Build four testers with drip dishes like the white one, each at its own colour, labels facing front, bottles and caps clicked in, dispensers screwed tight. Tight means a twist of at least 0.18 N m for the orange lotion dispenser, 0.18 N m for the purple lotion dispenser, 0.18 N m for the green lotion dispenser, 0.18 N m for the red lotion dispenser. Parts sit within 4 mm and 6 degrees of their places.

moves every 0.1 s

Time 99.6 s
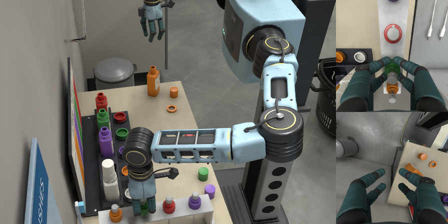C541 R482699592500600500544500410028t519478631i519522631m481522631r481478631e530644653 L480715407500600500518500402004t519510630i519490630m481488630r481512630e555647402

L501459500
L501456500t499494497
L500457501
L499459503
L496465513500499500500
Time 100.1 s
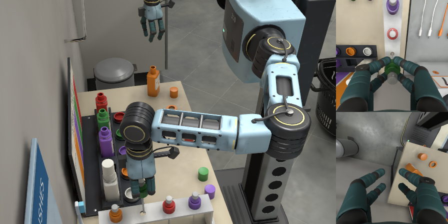C541 R482699592500600500544500410028t519478631i519522631m481522631r481478631e530644653 L480696407499600500518500402004t519510629i519490630m481488630r481512630e557644402

L491471525500498500500
L483476544500497500500e473488506
L477480559500497499500
L473484569500497500500
L471487573500496500500
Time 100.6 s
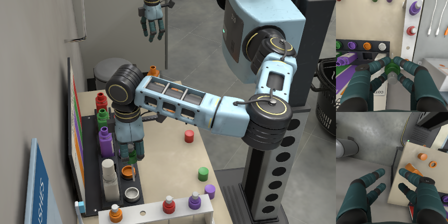C541 R482699592500600500544500410028t519478631i519522631m481522631r481478631e530644653 L472685427500600499522499403004t519510629i519490630m481488630r481512630e544639405

L471490575501496500500
L471492575501496500500
L471494576501496501500e449488534
L470496576501496501500e450488540
L470497576501496501500
